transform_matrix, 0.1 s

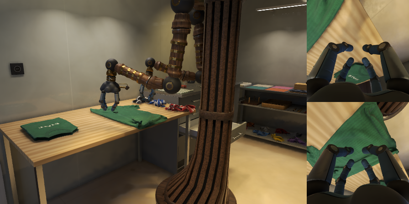R 436 -131 964, 9 4 -99, 33 94 7, 43, tips 0 -31 179, 31 0 179, 0 31 179, -32 0 179. L 560 238 963, 9 4 -99, -94 34 -7, 47, tips 0 34 179, 33 0 179, 0 -33 179, -33 0 179. Base. Camera -187 1462 1319, 33 -92 -22, -94 -34 0
right matrix: -0.938 0.333 0.095 0.436 0.338 0.940 0.045 -0.131 -0.074 0.074 -0.994 0.964; gripper: 0.043; thumb: 0.000 -0.031 0.179; index: 0.031 0.000 0.179; middle: 0.000 0.031 0.179; ring: -0.032 0.000 0.179
left matrix: -0.335 -0.937 0.093 0.560 -0.939 0.340 0.043 0.238 -0.072 -0.073 -0.995 0.963; gripper: 0.047; thumb: 0.000 0.034 0.179; index: 0.033 0.000 0.179; middle: 0.000 -0.033 0.179; ring: -0.033 0.000 0.179
base: 0.000 0.000 0.000

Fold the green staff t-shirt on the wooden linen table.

right matrix: -0.919 0.382 0.096 0.446 0.387 0.921 0.039 -0.143 -0.073 0.073 -0.995 0.962; index: 0.032 0.000 0.179
left matrix: -0.384 -0.918 0.094 0.553 -0.920 0.389 0.038 0.229 -0.071 -0.072 -0.995 0.961; thumb: 0.000 0.033 0.179
